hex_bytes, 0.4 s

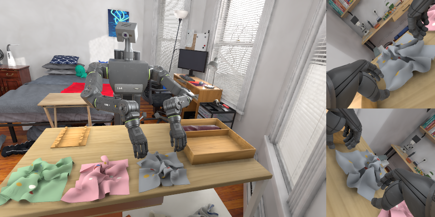R -60 445 585, 1 100 -2, 58 -2 -81, 31, tips 13 18 105, 18 61 105, 3 61 105, -11 62 102, -23 63 92. L 91 448 649, 1 100 -2, -35 2 94, 30, tips 12 -18 104, 18 -61 105, 3 -61 105, -11 -62 102, -23 -63 92. Base. Camera 499, 3 37 93, 100 -8 0

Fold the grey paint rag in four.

7FE8679158218127869CD80080080080080080080080080080080080080080080080F7BF8F97D97FB7A39E1800800800800800800800800800800800800800800800800800800
